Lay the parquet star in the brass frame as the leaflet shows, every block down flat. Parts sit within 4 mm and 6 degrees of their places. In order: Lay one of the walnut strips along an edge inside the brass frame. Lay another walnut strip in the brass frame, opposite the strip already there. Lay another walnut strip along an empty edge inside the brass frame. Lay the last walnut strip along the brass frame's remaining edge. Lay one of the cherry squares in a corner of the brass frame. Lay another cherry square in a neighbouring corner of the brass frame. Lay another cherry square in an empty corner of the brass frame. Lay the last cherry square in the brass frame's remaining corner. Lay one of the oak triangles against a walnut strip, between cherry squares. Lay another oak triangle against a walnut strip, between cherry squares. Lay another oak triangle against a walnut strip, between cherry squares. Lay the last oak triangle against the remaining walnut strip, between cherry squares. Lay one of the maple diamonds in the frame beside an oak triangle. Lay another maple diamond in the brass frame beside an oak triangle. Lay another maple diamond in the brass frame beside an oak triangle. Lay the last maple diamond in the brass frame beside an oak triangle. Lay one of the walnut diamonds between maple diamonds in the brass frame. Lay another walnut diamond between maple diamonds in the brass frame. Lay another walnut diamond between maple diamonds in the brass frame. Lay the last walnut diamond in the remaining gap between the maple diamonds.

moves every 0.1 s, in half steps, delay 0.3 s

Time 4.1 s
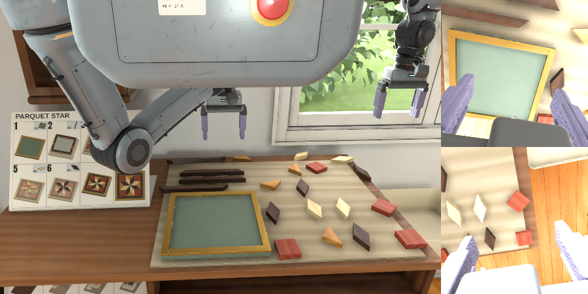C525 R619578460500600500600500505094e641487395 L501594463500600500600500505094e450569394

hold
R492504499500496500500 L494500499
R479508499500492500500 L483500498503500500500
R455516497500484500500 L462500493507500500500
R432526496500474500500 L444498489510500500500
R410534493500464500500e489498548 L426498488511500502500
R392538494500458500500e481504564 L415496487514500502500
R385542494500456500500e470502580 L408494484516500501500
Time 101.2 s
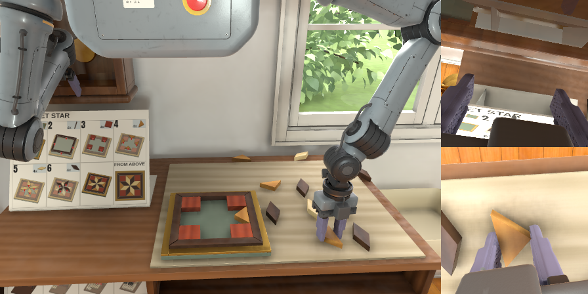C525 R570645417500600500402500483037e615516439 L375572498498583556600500505094e391568405

R477464500500516500500
R456472498500528500500
R436480498502542499500
R419490499500552500500
R408498497500558500500
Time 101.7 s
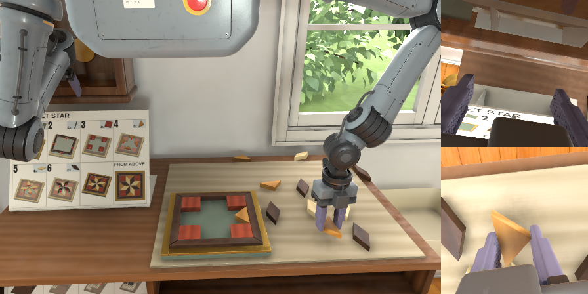C525 R567636417500600500401500489037e617509437 L375572498498583556600500505094e391568405

R405500497500562500500
R405500497500562500500
R405500497500562500500
R403500498500562500500
R403500498500562500500
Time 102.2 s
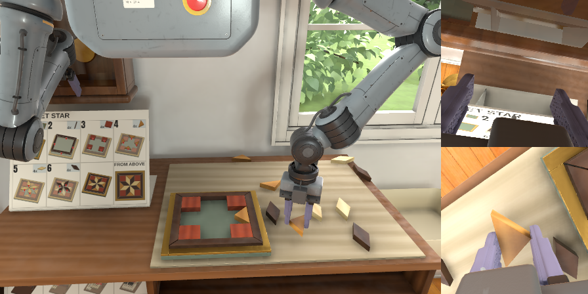C525 R545634416500600500408500539037e612524438 L375572498498583556600500505094e391568405

R406500498500562500500
R406500498500562500500
R408502497502560499500
R416504498502554499500
R428506502500546500500
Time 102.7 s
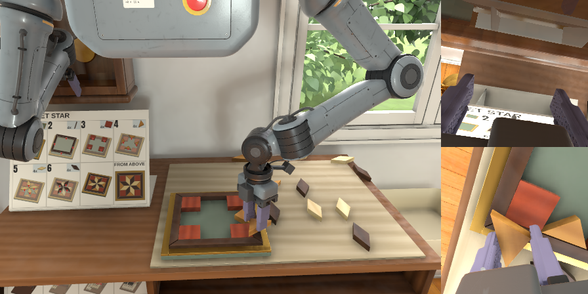C525 R518634416500600500446500584037e597546435 L375572498498583556600500505094e391568405

R452504499500532500500
R470504497500520500500
R484508502
R497510500500502500500
hold
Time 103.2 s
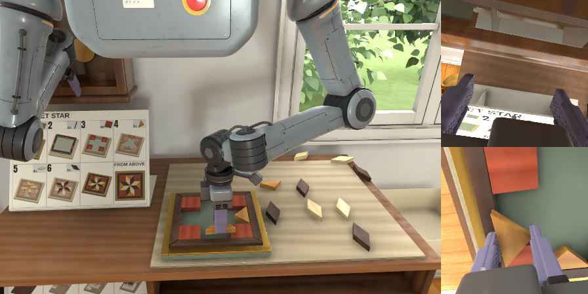C525 R497635415500600500491500600037e574563436 L375572498498583556600500505094e391568405

hold
R498500501
hold
hold
hold
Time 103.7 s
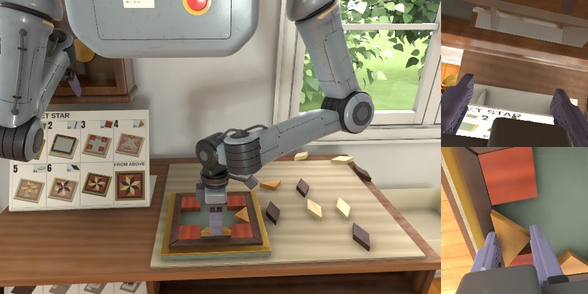C525 R496636415500600500495500600037e574564432 L375572498498583556600500505094e391568405

R500504500
R502508499
R503510498
R502512499
R500512500
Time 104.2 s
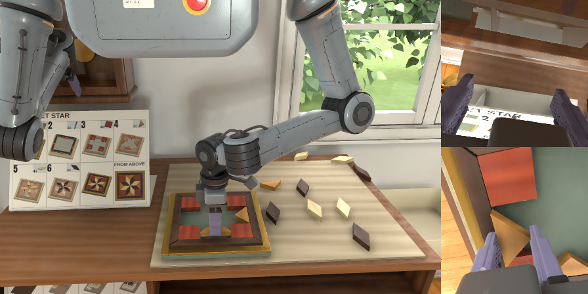C525 R495637415500600500495500600037e574563432 L375572498498583556600500505094e391568405

R500510500
R502506499
R500504497
hold
hold
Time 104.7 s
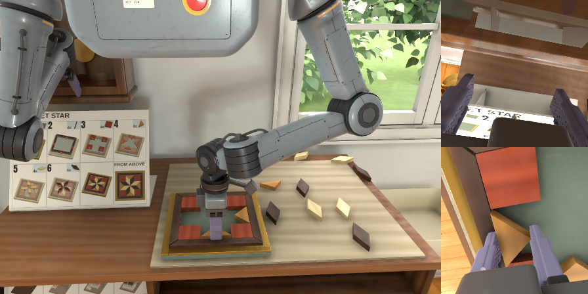C525 R496640415500600500495500600037e575562426 L375572498498583556600500505094e391568405

hold
hold
R500500497498500501510
R500500497498500501506
R500500497500500500500
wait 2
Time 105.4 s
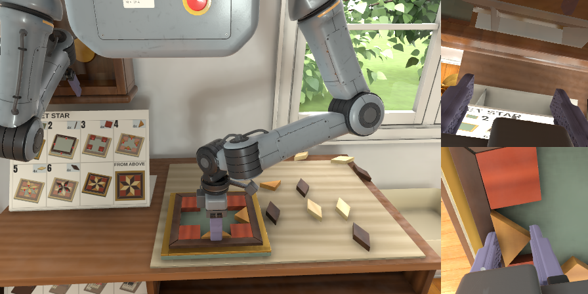C525 R496640415500600500495500600037e576562424 L375571498498583556600500505094e391568405

hold
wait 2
R498490501
R501482504
R508482514
R521484524500498500509
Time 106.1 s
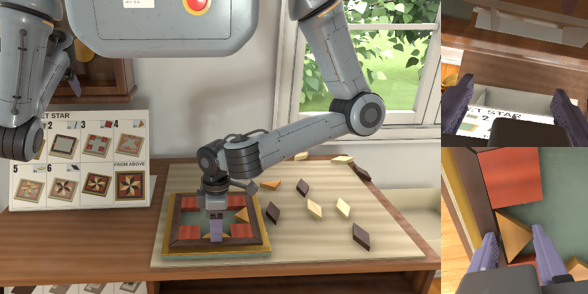C525 R496640414500600500495500600043e576562424 L375572498498583556600500505094e391568405

R535486543
R546490563500496500500
R548494564500494500500
R543498557500494500500
R539500555
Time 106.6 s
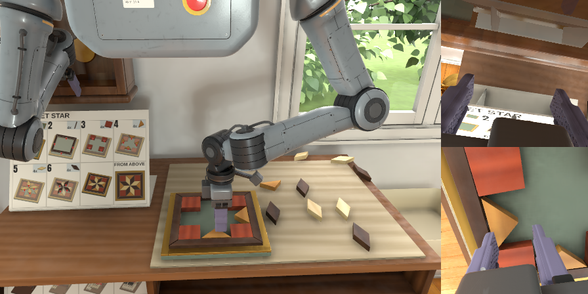C525 R500635420500600500494500600043e581559427 L375571498498583556600500505094e391568405

R542500559503496500500
R543500560503496500500
R544500562502496499500
R544502562502496499500
R552502571502496499500
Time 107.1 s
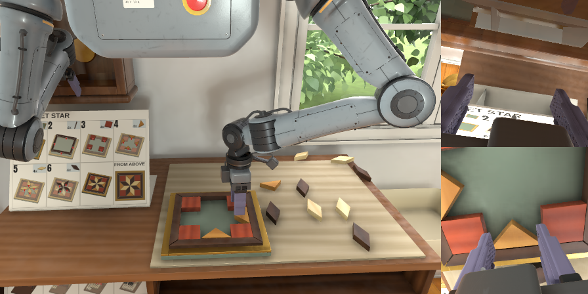C525 R512635436500600499489500599052e589548402 L375572498498583556600500505094e391568405

R560500580502494499500
R568500586502494499500
R575500596500494497500
R571504594499494498500
R561512587500494500500
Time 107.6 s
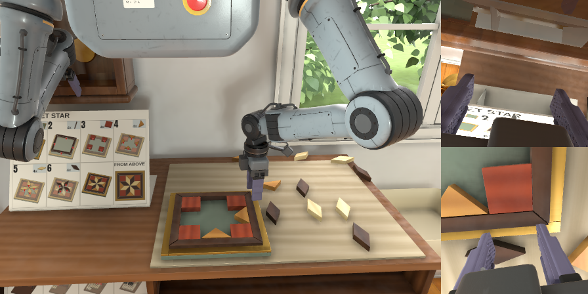C525 R525635455500600500484500599052e564550379 L375572498498583556600500505094e391568405

R549518571502494499500
R537520549
R525518529500498497500
R508508514
hold
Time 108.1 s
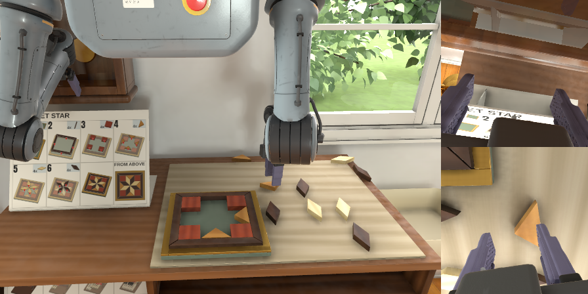C525 R542638477499600500478500598052e533564393 L375571498498583556600500505094e391568405

hold
hold
R492506499501498502500
R483510498
R486512495500498500500
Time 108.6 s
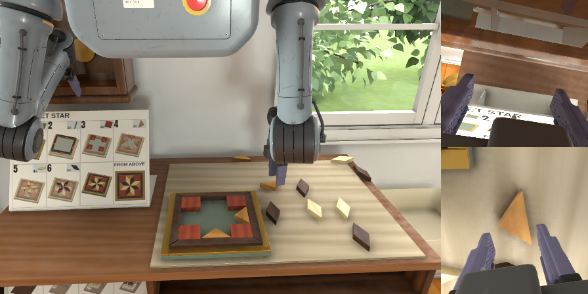C525 R545640481500600500477500597052e536566397 L375572498498583556600500505094e391568405

R492512496
R496516498
R497518500
R498512501
R501504502
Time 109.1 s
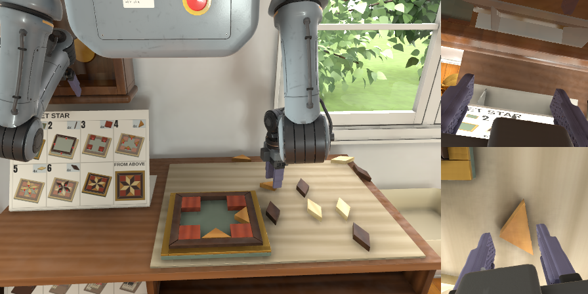C525 R542642480500600500476500597052e540566396 L375572498498583556600500505094e391568405

R500502500
R500502500500498500477
R500500500
R500500500500500500500
hold
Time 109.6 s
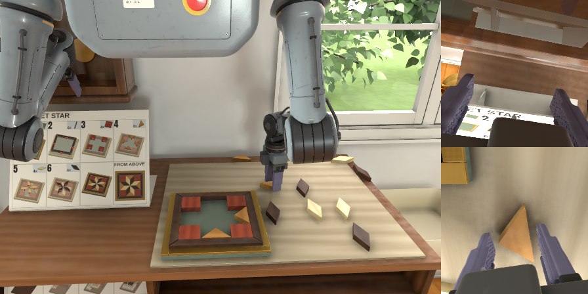C525 R542645481500600500476500597052e543566396 L375572498498583556600500505094e391568405

R499500498
hold
hold
hold
R500478500
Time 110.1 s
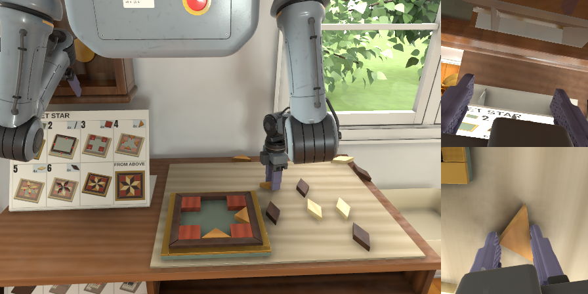C525 R542645481500600500475500597038e543565396 L375572498498583556600500505094e391568405

R497458500
R487456492500502500500
R474464485500504500500
R453472471500506500500
R431480459500508500500
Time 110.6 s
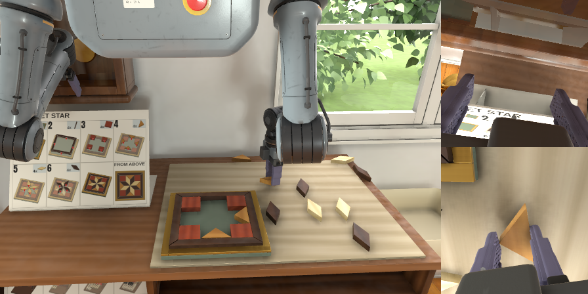C525 R541639480500600501475499597037e538565395 L375572498498583556600500505094e391568405

R410490450500510500500
R397498443498512501500
R390500438500514503500
R390502438500514503500
R404504442500512503500
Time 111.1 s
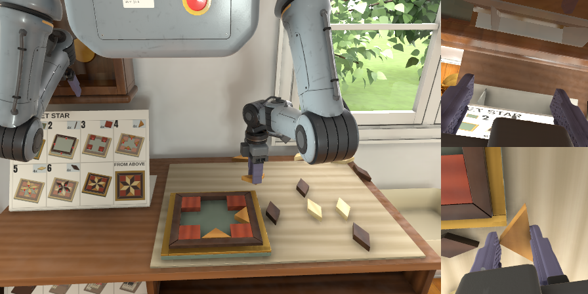C525 R526634471500600501482499598037e547560387 L375572498498583556600500505094e391568405

R419506453500510503500
R442506466498506501500
R463506481500504500500
R480508493
R494510499
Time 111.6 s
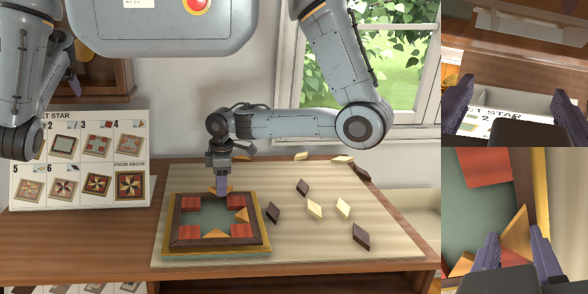C525 R498634454500600500494500600037e572560405 L375572498498583556600500505094e391568405

hold
hold
hold
hold
hold
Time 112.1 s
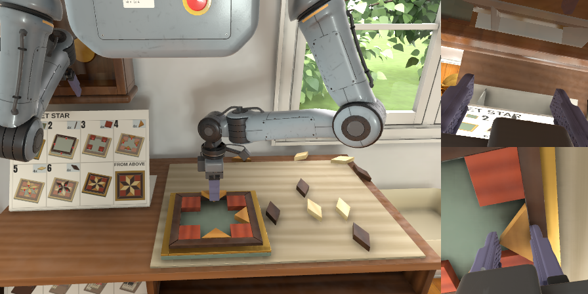C525 R494636452500600500495499600037e572562411 L375572498498583556600500505094e391568405

R500504500
R499508498497500500500
R500510500
R499512498500500500500
R500512500
R500510503
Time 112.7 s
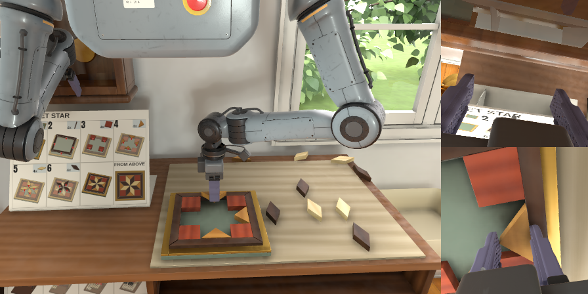C525 R494637452500600499495501600037e572562410 L375572498498583556600500505094e391568405

R500506503
R500504503
hold
R501500502
hold
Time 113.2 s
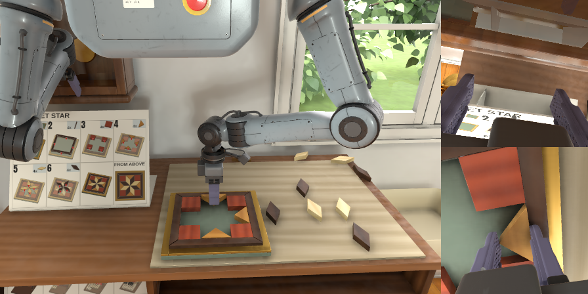C525 R494640452500600500495500600037e571562411 L375572498498583556600500505094e391568405

hold
R501500502500500500510
R501500502500500500506
hold
hold
hold
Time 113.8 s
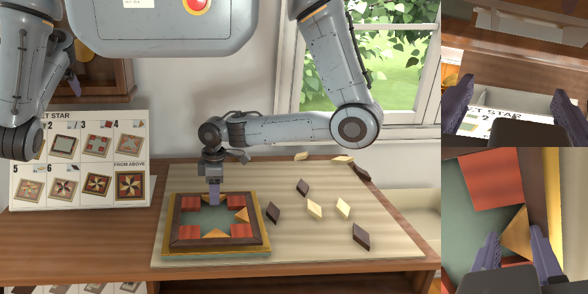C525 R494640452500600500495500600037e571562411 L375572498498583556600500505094e391568405

hold
hold
hold
R500490500
R500482503
R504482512
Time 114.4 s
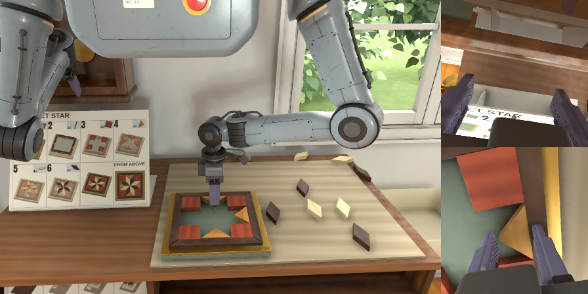C525 R494640453500600500495500600043e571562411 L375572498498583556600500505094e391568405

R508484527500502500509
R516486551
R523490573500504500500
R530494590500506500500
R534498602500506500500
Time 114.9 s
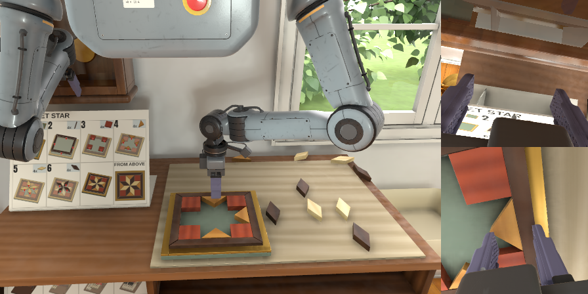C525 R495636456500600500496500600043e569562408 L375572498498583556600500505094e391568405

R537500608502506499500
R538500609502506499500
R539500611502506499500
R535500609502506499500
R535498609502506499500
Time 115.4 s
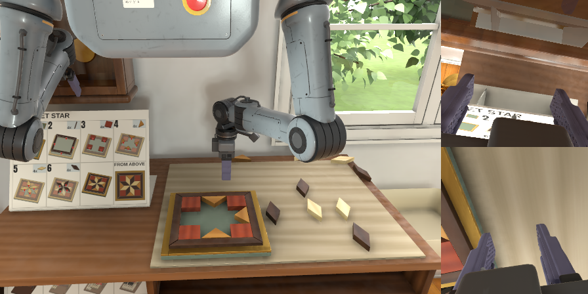C525 R503635481499600499501501600052e548568404 L375572498498583556600500505094e391568405

R538498609500506500500
R536500611500506500500
R534502607502506499500
R531512594502506499500
R528524579502506499500
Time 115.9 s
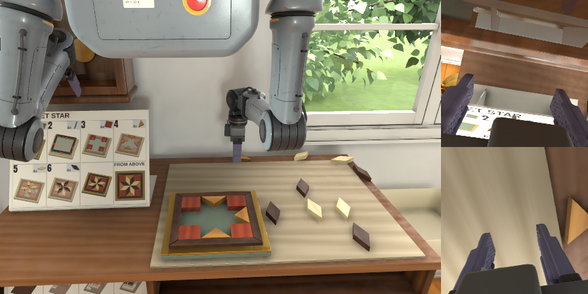C525 R514635514499600499507501600052e535573425 L375572498498583556600500505094e391568405

R521530557
R512530536500502500500
R506518515
hold
hold
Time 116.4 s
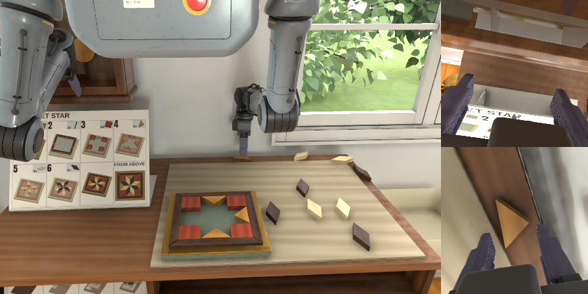C525 R522640536500600500511500599052e536571448 L375571498498583556600500505094e391568405

R499502498
R497502500502502499500
R492506496502504499500
R488510491500506500500
R490512493500506500500
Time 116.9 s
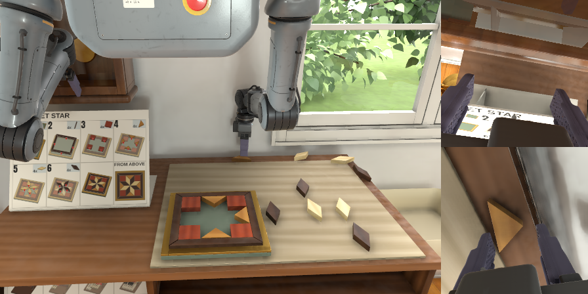C525 R522642537500600500512500599052e536570451 L375572498498583556600500505094e391568405

R492512496
R499516498502502499500
R502518499
R500512500
R498504501
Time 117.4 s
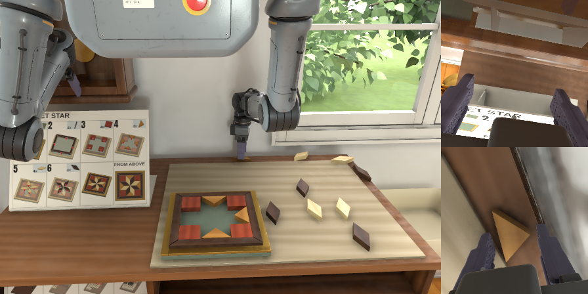C525 R520645536500600500516500599052e537570450 L375572498498583556600500505094e391568405

hold
hold
R500500500500500500477
hold
R500500500
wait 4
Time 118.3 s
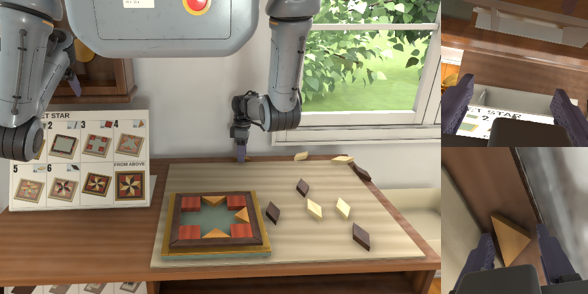C525 R520647536501600501516499599052e537570450 L375572498498583556600500505094e391568405

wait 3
R500480500
R500458497
R495452486498506501500
R487456470498512501500
R476464445500520500500
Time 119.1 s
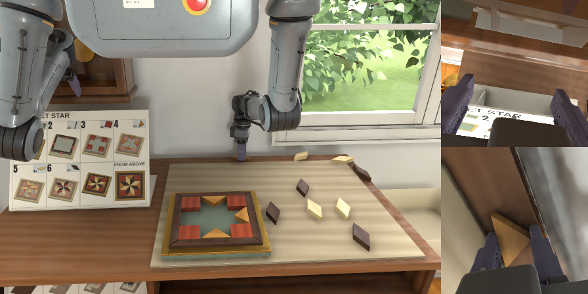C525 R520647536501600501516499599037e537570450 L375572498498583556600500505094e391568405

R468474421500528500500
R459486403500536500500
R452496391500542500500
R450500385500544500500
R450502385498544501500
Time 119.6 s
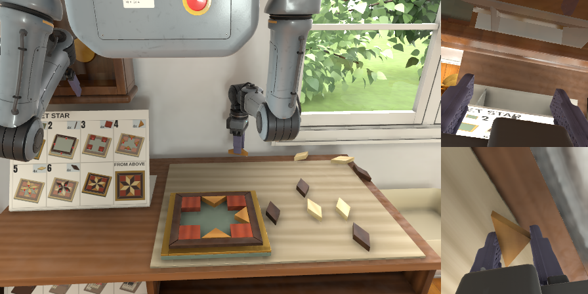C525 R515634524500600501531499595037e534573436 L375572498498583556600500505094e391568405

R451502386498544501500
R451500386500544500500
R450500385500542500500
R449500386500542503500
R448500389500544503500
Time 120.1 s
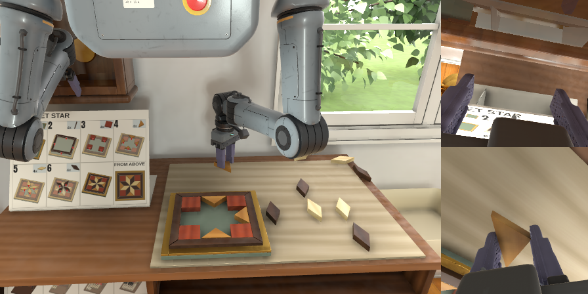C525 R501634493501600501567499574037e545571413 L375572498498583556600500505094e391568405

R449500386498544501500
R450500387498544501500
R449500390498544501500
R454502399498538501500
R462506416500532500500
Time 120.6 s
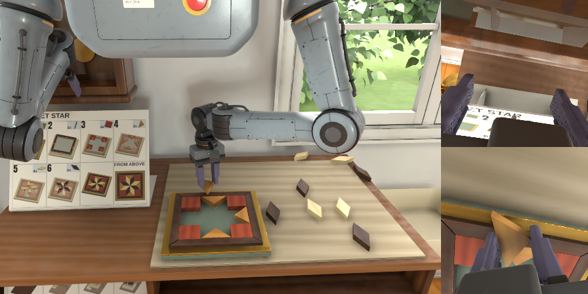C525 R489634464500600501590499544037e564566415 L375572498498583556600500505094e391568405

R473506441500524500500e472510536
R483506465498514501500e475508514
R491508482498506501500e488504497
R496508495500502500500e496502495
R500506503e498500497
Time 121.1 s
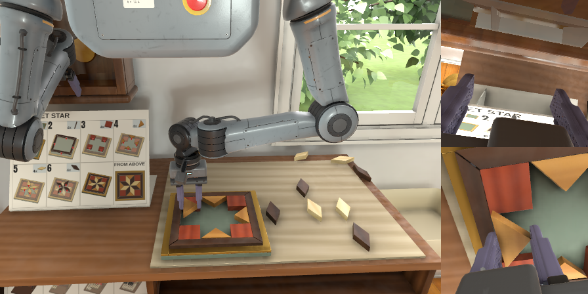C525 R478635436501600501600499509037e564568430 L375572498498583556600500505094e391568405

R500502503e499500498
Re500498500
hold
hold
R500504500
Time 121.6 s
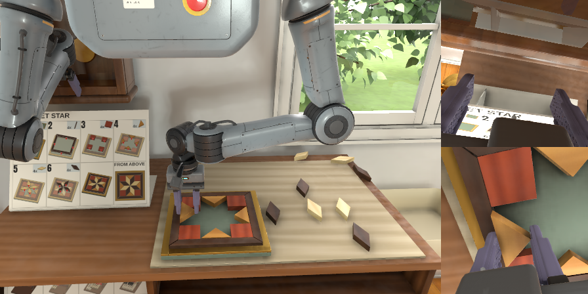C525 R476636433500600500600500504037e562569429 L375572498498583556600500505094e391568405

R502506499
R502510499
R500512500
R499512498
R498510501
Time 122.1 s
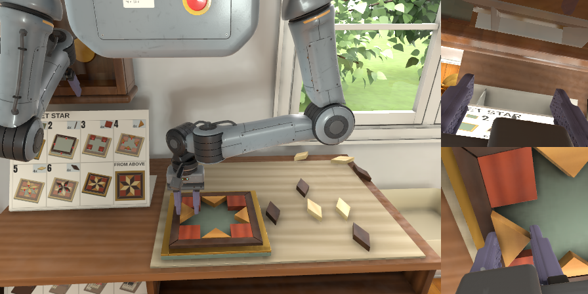C525 R476637433500600500600500504037e562568429 L375572498498583556600500505094e391568405

R497506500
R497504500
R497502500
hold
hold
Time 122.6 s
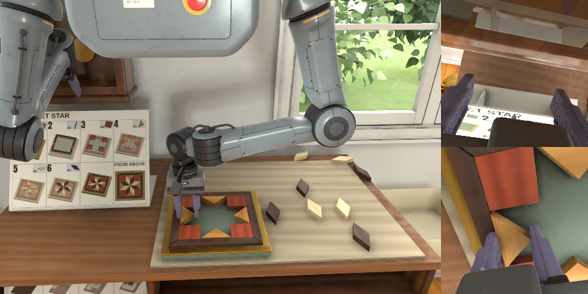C525 R476640433500600500600500505037e561568426 L375572498498583556600500505094e391568405

R498500501500500500510
R498500501500500500506
hold
hold
R500500500
hold
